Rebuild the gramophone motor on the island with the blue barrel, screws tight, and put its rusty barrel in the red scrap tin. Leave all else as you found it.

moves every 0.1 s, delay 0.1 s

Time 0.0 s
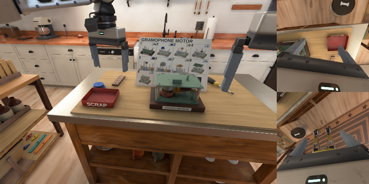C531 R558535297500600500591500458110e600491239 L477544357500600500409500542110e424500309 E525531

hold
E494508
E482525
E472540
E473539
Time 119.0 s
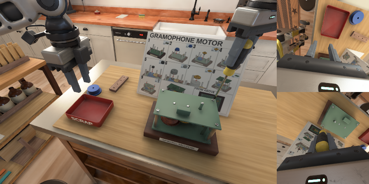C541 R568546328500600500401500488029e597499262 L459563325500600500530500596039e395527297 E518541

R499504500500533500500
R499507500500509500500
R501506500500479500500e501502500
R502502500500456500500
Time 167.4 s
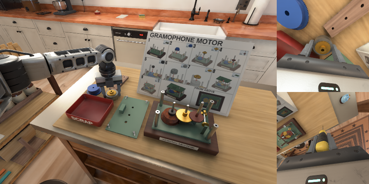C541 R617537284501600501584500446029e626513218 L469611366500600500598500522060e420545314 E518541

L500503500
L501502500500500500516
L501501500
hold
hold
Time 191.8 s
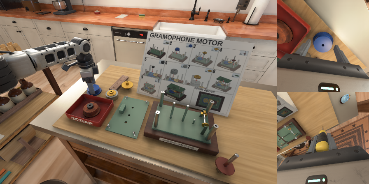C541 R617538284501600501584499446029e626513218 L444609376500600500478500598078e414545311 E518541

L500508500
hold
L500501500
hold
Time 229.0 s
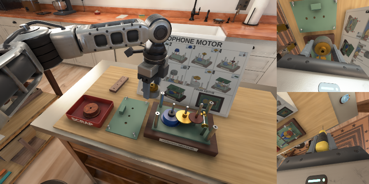C541 R617538284501600501584499446029e626513218 L519581334500600500552500585060e451532321 E518541

L536500477500482500500
L526501484500487499500
L513501492500493499500
hold
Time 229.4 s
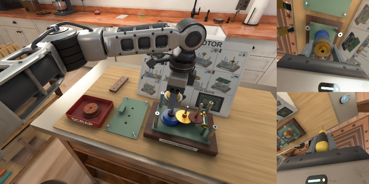C541 R617538284501600501584499446029e626513218 L533581326500600500530500595060e461533320 E518541

hold
hold
L499502500
L499505500
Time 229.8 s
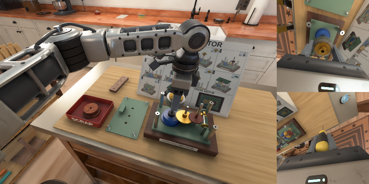C541 R617538284501600501584499446029e626513218 L533581326500600500530500595060e461533320 E518541

L499508500
L500508500
hold
hold
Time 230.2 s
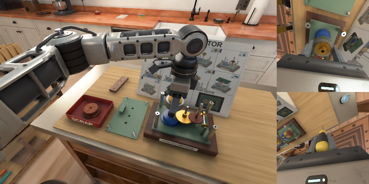C541 R617538284501600501584499446029e626513218 L533585326500600500530500595060e461535320 E518541

hold
L500507500
L500515500e500504500
L499519500
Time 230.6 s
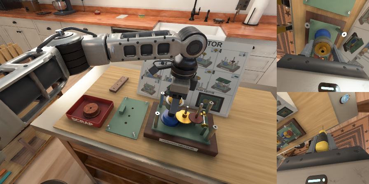C541 R617538284501600501584499446029e626513218 L533587326500600500530500595060e461536320 E518541

L500517500
L500513499
L500508500
L500503500
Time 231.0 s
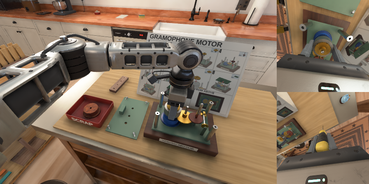C541 R617538284501600501584499446029e626513218 L533594326500600500530500595060e461539320 E518541

hold
hold
L500501500500500500516
hold
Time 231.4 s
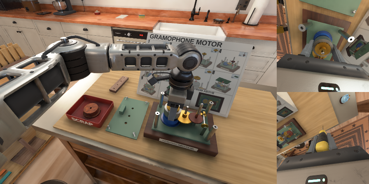C541 R617538284501600501584499446029e626513218 L533595326500600500530500595071e461539320 E518541

hold
hold
L499498500
L498487500500502500500
L495474502500505500494
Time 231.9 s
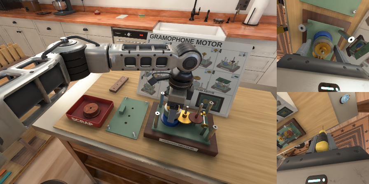C541 R617538284501600501584499446029e626513218 L532591326500600500532500595075e461538320 E518541

L483467506500515500500
L470466510500527500492
L459474514500538501500
L455484516500543501494e458491499
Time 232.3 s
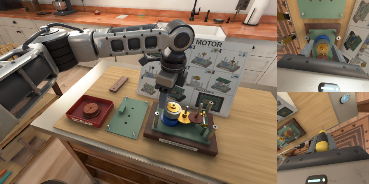C541 R617538284501600501584500446029e626513218 L519579331500600501569500572055e450532321 E518541

L457493514499540500500
L462498513500536500492
L461504513500537501500
L458509514500539501494
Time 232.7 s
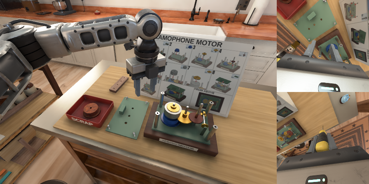C541 R617538284501600501584500446029e626513218 L501579337500600500597500523041e434532319 E518541

L458519515500539500500
L461530514500537500497e468511489
L470540510500529500500e476513490
L480546507500520500500
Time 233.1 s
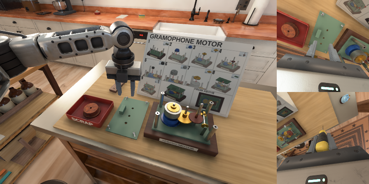C541 R617538284501600501584500446029e626513218 L486593342500600500597500476039e420537315 E518541

L490544503500511500500
L496535501
L499519500
L500507500
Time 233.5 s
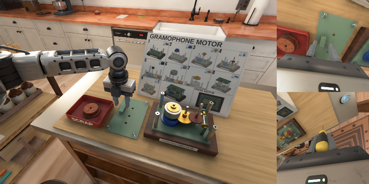C541 R617538284501600501584499446029e626513218 L484605342500600500595500470039e419543313 E518541

hold
hold
L500504500
L501509500
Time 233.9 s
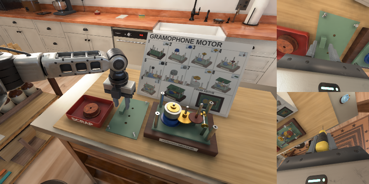C541 R617538284501600501584499446029e626513218 L484606342500600500595500470039e419543313 E518541

L501513500
L500514500
L499511500
L500508500
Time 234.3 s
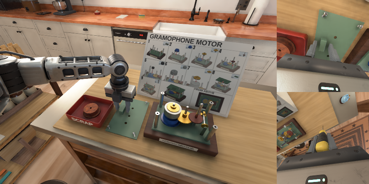C541 R617538284501600501584499446029e626513218 L484611342500600500595500470039e419546313 E518541

L500504500
hold
hold
L500500500500501500462
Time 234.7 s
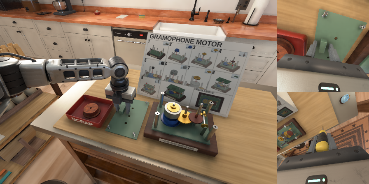C541 R617538284501600501584499446029e626513218 L485612342500600500595500470039e419546313 E518541

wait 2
L501500500500500500500
hold
L501498500
L501495500
L501490500
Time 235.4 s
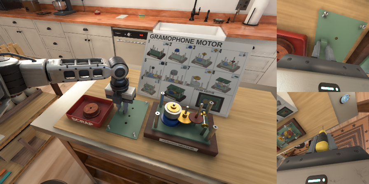C541 R617538284501600501584499446029e626513218 L484612342500600500595500469018e419546313 E518541

L501484500
L501474500
L500463499
L502455499500499498500e497480501
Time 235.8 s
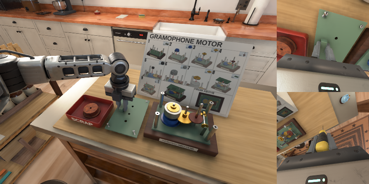C541 R617538284501600501584499446029e626513218 L484605342499600500595501469018e419543313 E518541

L504454498500497499500e500480502
L508455496500494499500e504481503
L512456494500490499500
L518459491499485499500
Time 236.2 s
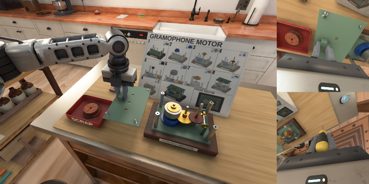C541 R617538284501600501584499446029e626513218 L487584341499600501598501478018e420534315 E518541

L525463487499480499500
L530470484500475499500
L534477482500472499500
L536484481500470499500
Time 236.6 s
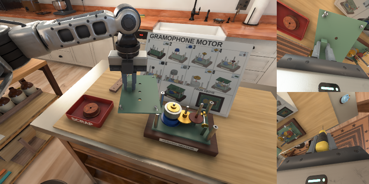C541 R617538284501600501584499446029e626513218 L497573335499600501600501509018e431529318 E518541

L537489481500470499500e531491506
L536493482500470499500e529491504
L534496482500471498500
L536497481500470498500
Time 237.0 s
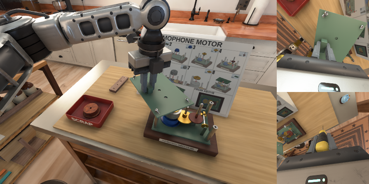C541 R617538284501600501584499446029e626513218 L515570326499600500583501556018e444526320 E518541

L538498480500468499500
L540499479500467499500
L538499480500468499500
L531501484501474499500
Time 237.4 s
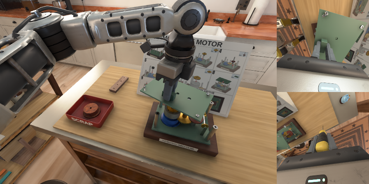C541 R617538284501600501584499446029e626513218 L529571319499600499552501586018e460525319 E518541

L522503489501481499500e519498497
L511501494501490498500e509497498
Le501498500
L500496500501500499500
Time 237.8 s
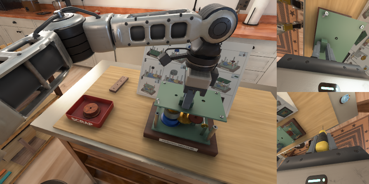C541 R617538284501600501584499446029e626513218 L537573315500600499530501595018e466525318 E518541

hold
hold
L499497499502500499500
hold
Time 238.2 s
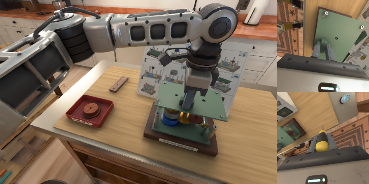C541 R617538284501600501584499446029e626513218 L537573315500600499530501595018e466525318 E518541

L500491500502500500500
L500482501502500500500
L500475501506500501500
L499473502511500504500
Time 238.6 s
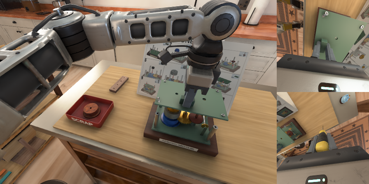C541 R617538284501600501584499446029e626513218 L537567315499600503530498595018e467522318 E518541

L499476502515501506500
L499480503516500506500e512473490
L498483503515500506500e511471489
L498484504515500506500e511469486
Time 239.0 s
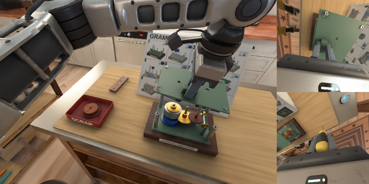C541 R617538284501600501584499446029e626513218 L537560316490597521531483594018e472512314 E518541

L498485503516500506500e511469484
L498484503516500507500e512469481
L498483503516500507500e513471480
L499483503516500506500e514473478
